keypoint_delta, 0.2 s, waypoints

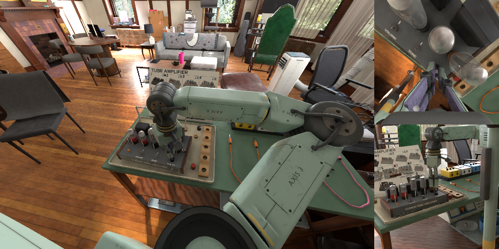R -67 420 288, -2 100 4, 85 0 52, 5. Base. Camera 536, 0 69 72, 100 0 0

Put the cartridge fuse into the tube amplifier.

R500505500504500503496500498 B500500500
